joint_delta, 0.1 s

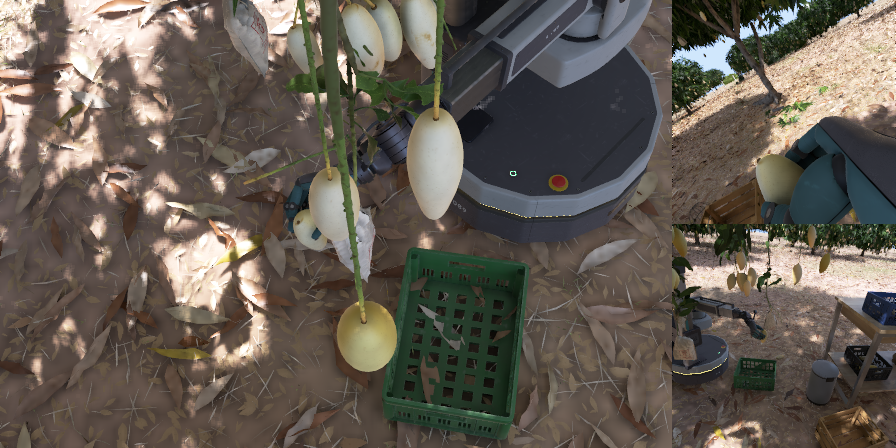R joints 87 96 137 -36 -31 113, 48 -830 731, 36 -84 -41, -92 -39 0, 29, tips 15 22 122, 20 66 123, 3 65 123, -13 63 120, -28 63 108. Torso joints 233. Camera 673 -1220 2023, -40 29 -87, 70 71 -8

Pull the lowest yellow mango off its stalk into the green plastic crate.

R501471483516486464486t501534486i500482495m501489496r501493498
